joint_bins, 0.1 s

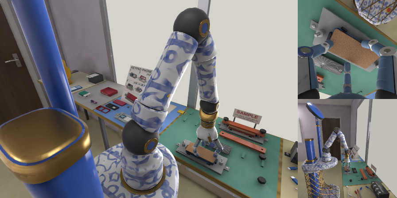R joints 18 27 -3 133 -11 19 -98, 366 -136 46, -1 -8 -100, 4 100 -9, 73, tips 0 -44 146, 39 22 146, -39 23 146. Torso joints 544. Base. Camera -211 -231 623, 71 51 -48, 57 -82 -3

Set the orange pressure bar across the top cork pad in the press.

129 125 129 128 128 131 128 132 128 128 128 128 128 128 128 128 128 128 128 128 128
